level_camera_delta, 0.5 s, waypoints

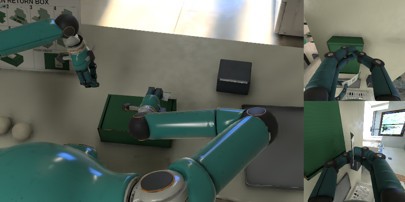R -37 892 803, 16 48 86, 8 -88 47, 0, tips 0 -8 147, 12 5 145, -12 4 146. L -250 884 878, 17 98 -3, 16 1 99, 0, tips 0 4 144, 12 -4 146, -12 -4 146. Base. Camera 1061, -4 75 66, 100 6 0

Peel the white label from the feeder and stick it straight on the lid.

R435517474500499499500t500511495i500493497m500491496 L500500500t500500499i500501500m500501499 B500500500
